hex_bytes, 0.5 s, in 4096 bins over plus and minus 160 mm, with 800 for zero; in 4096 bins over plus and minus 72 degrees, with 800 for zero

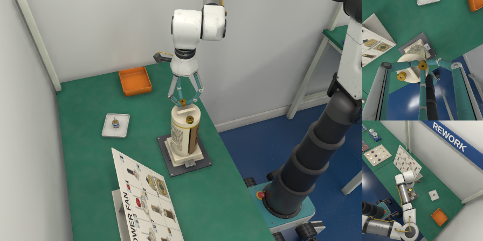R 26 724 670, 0 100 0, 68 0 73, 19, tips 0 -16 198, 15 8 199, -12 8 199. Base. Camera 979, 2 78 63, 100 -3 0

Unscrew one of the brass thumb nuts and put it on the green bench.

8018008007FC7FB60DFA68008008007F48048007F0801806800800800
